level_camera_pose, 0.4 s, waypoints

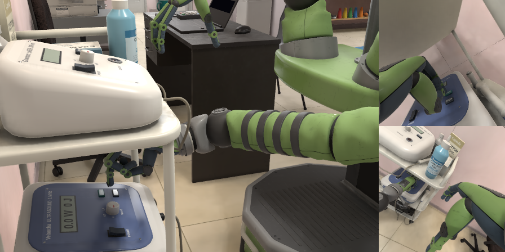R -1 194 957, 0 100 0, -95 0 -32, 118, tips 15 -28 141, 23 110 144, 6 110 144. L -158 423 722, -64 74 -18, 72 67 20, 0, tips 22 -48 91, 15 -41 144, 7 -34 81. Camera 1025, 0 39 92, 100 0 0
R500549489500600500405500468118t500500500i500500500m500500500 L460606430436574482572567520000t500500500i500500500m500500500

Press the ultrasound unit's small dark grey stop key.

L462609431t501499500i500499500
